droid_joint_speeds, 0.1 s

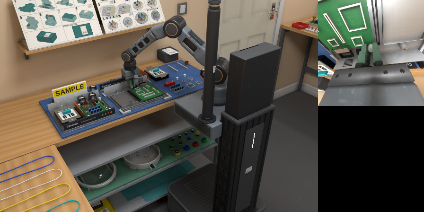R joints -33 43 88 0 49 -147, 497 279 925, 0 0 -100, 1 100 0, 12. Torso joints 536. Base. Camera -1029 1065 1810, 72 -46 -52, -55 -83 -2

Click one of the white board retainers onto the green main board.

[0.00, 0.03, 0.00, 0.00, -0.03, 0.00, 0.93, 0.000, 0.000, 0.000, 0.00]
